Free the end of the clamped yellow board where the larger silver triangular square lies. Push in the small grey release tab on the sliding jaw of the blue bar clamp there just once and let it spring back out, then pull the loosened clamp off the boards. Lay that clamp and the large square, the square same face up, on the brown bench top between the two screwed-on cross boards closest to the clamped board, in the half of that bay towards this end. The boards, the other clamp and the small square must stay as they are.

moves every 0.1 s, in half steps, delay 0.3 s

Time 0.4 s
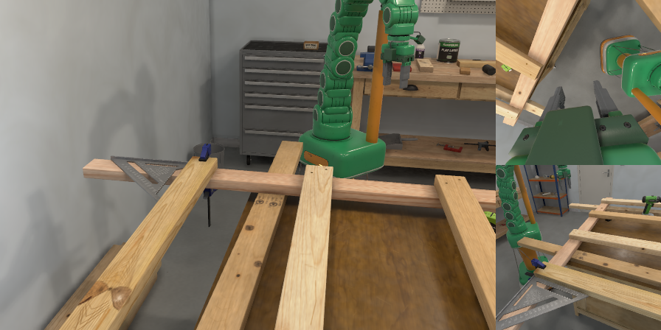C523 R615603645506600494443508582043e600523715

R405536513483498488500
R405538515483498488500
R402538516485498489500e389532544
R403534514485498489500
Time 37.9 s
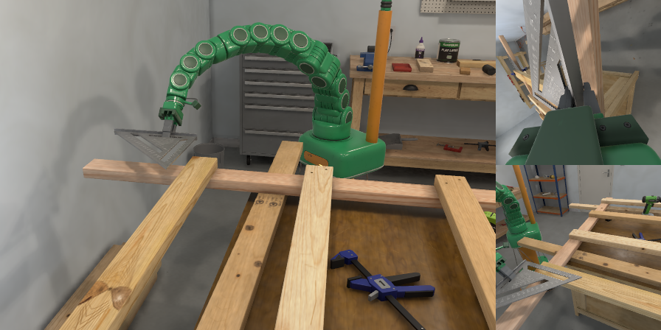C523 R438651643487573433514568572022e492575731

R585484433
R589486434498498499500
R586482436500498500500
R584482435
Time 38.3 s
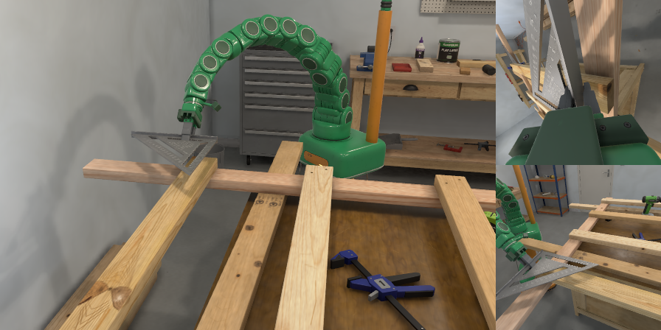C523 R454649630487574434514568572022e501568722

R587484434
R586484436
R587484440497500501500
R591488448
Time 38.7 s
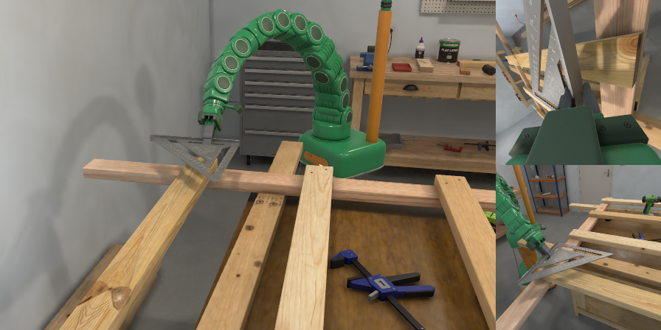C523 R476646614488575435514566574022e513562709

R597492456498500499500
R604496460
R600496463
R600496463
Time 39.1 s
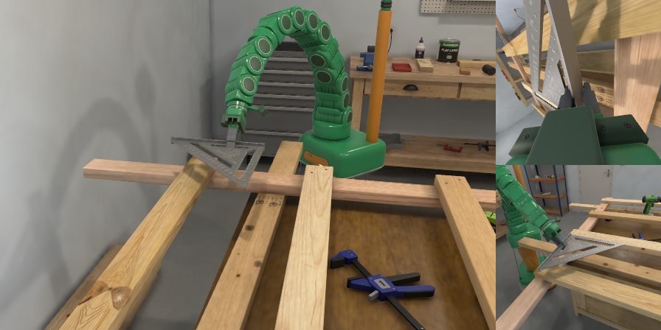C523 R493645604487575435514566574022e528557699

R600496463498500499500
R603496462
R602496464496500501500
R602494464496500501500
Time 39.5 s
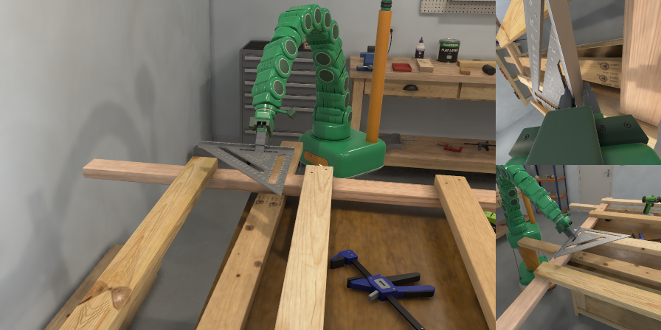C523 R518645595487576436515565574022e546555690

R600494463
R601494462497500501500
R602496464
R602496464
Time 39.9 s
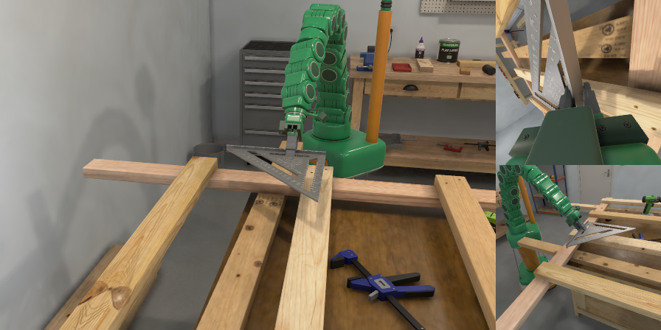C523 R538645588486575436516566574022e566554683

R600496463496500499500
R600494463496502499500
R600494463
R601494462
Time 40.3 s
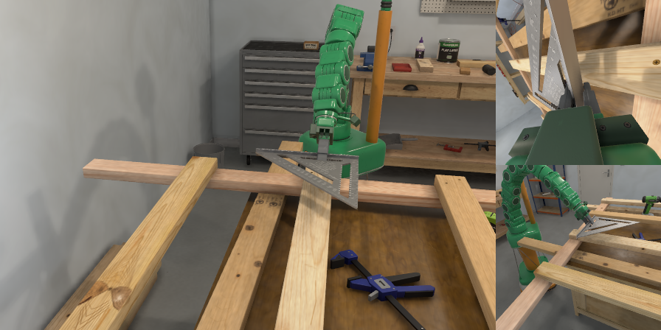C523 R563645579485575436517566574022e587557677

R603496462
R602498470496500499500
R604500477496500494500
R606506486495500490500
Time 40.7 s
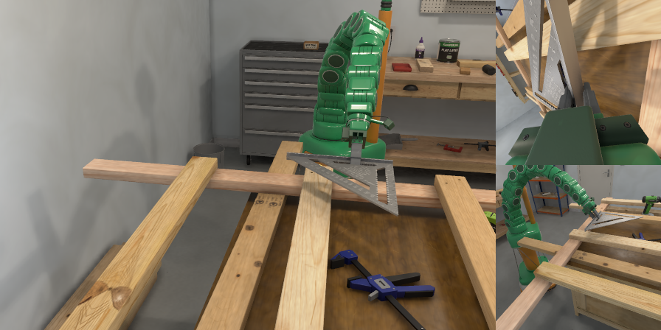C523 R582645571485575436517566573022e607563673

R606508492494500485500
R601512499495500484500
R584520500495500482500
R551534500494498479500
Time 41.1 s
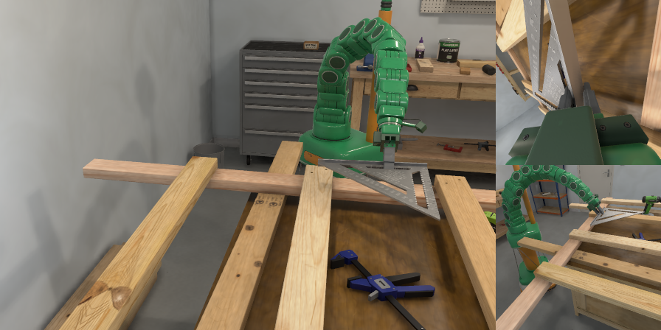C523 R606647568490575435522565572022e621568673

R519548500494498479500
R494556506499500485500
R481556506499500489500
R470556507501500496500
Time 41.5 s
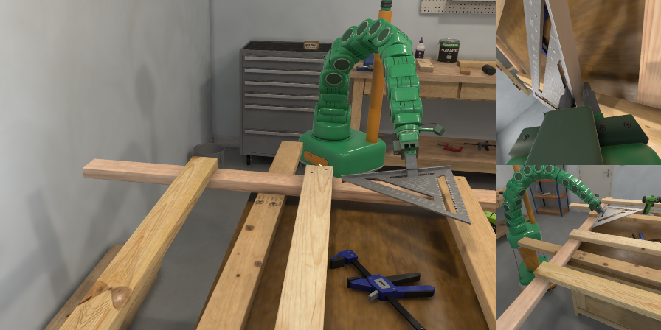C523 R618656568503574433533562571022e621569671

R468558508506500502500
R477548501507498511500e499528479
R490546499513496517500e525536481
R500538500518496516500e533538483
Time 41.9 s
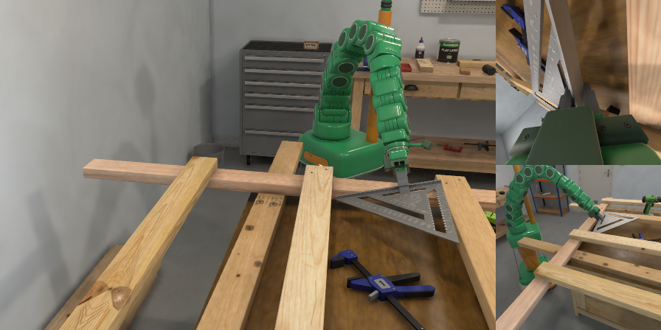C523 R612669570505577437534558574022e611572665

R501534503519498513500e519534481
R506526502520498511500e507530479
R506522502520498509500e495528475
R506518502523498506500e483526469
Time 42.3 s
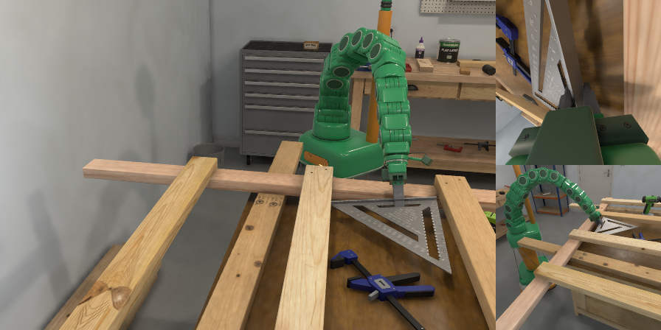C523 R612679570498587451526548584022e616580660

R507518504528498503500
R504518506534498499500
R502516507537498495500e450532435
R501514504537498495500e458534429
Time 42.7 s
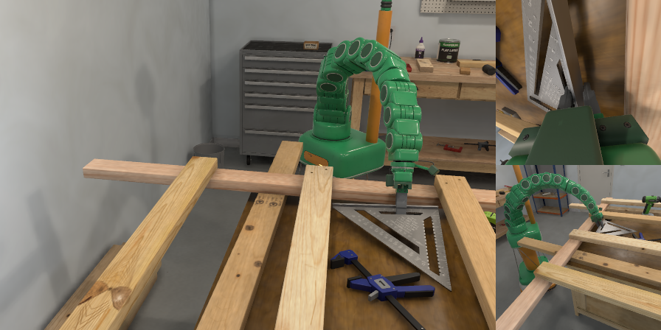C523 R614682570495593465523535591022e613587654

R499514504535498497500e471538434
R497510503521500499504e485528457
Re495512484
hold
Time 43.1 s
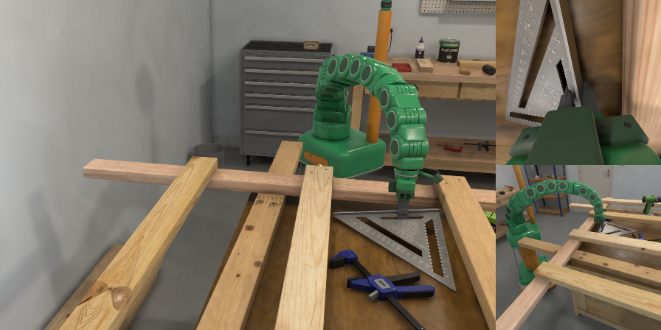C523 R615686571498600491523509597020e605594640

R499500502500500500504
hold
hold
hold
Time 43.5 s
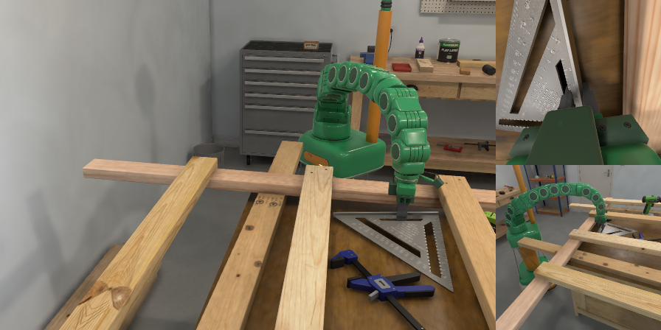C523 R615686571498600495523506597019e604596638

R500498500
R500502500
R500506500
R500508500
R500508500
R500508500
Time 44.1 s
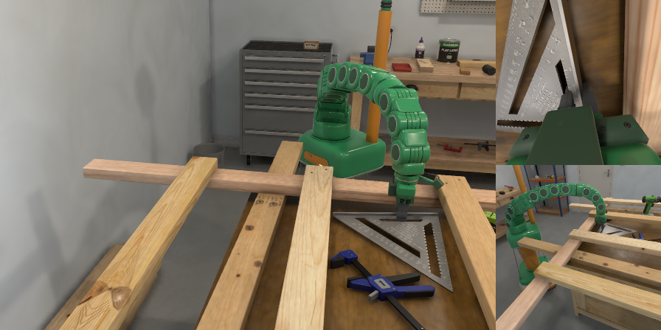C523 R615688571498600495523505597019e604596638

R500508500
R500508500
R500508500
R500496500
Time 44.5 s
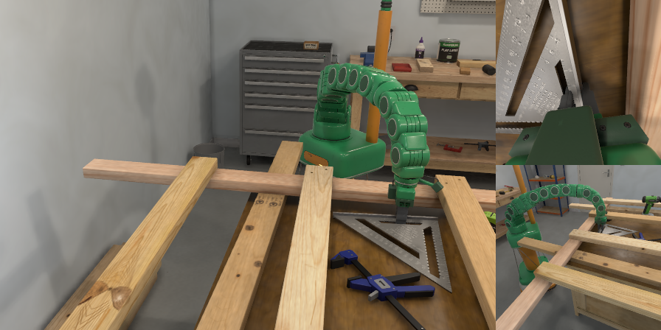C523 R615690572498600495523505597018e604598637

hold
hold
hold
hold
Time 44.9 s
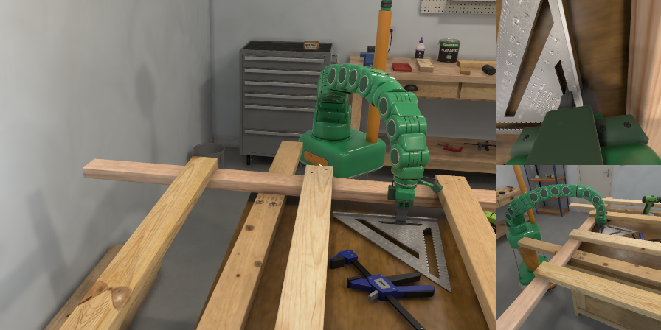C523 R615690572498600495523505597018e604598637

hold
R500500500498500499510
R500500500498500499509
hold
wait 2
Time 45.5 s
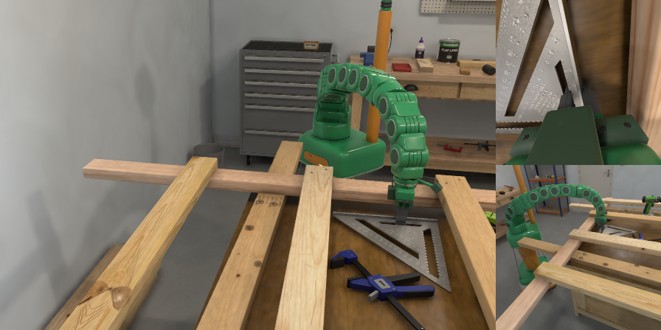C523 R615690572499600495523505597027e604597637

hold
R500496500
R502480501
R502462501
R499448502
R499436504
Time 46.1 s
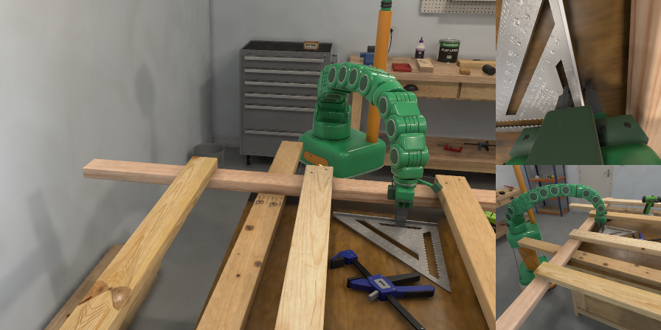C523 R615688572499600495523506597027e604596638

R500424506
R501414509
R503408518
R505408525
